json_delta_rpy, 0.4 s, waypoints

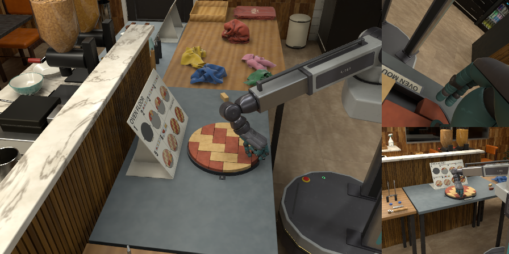R 430 401 843, 0 0 -100, -100 -7 0, 27, tips 14 26 121, 24 67 123, 7 69 123, -8 28 65, -16 31 56. Base. Camera 280 1451 1745, 30 -75 -59, -93 -36 -2

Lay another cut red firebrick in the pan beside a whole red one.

{"arm": {"position": {"x": 1.1, "y": -2.1, "z": 12.6}, "rotation": {"roll": 0.0, "pitch": 0.0, "yaw": -0.5}, "grip": 0.38, "thumb": {"thumb_x": 0.5, "thumb_y": -5.4, "thumb_z": 0.5}, "index": {"index_x": 0.0, "index_y": 4.7, "index_z": 0.0}, "middle": {"middle_x": 0.0, "middle_y": 2.5, "middle_z": 0.0}, "ring": {"ring_x": -1.1, "ring_y": 1.6, "ring_z": 8.0}, "little": {"little_x": -0.8, "little_y": -0.4, "little_z": 10.2}}, "base": {"forward": 0.0, "left": -0.2, "turn_left": 0.0}}
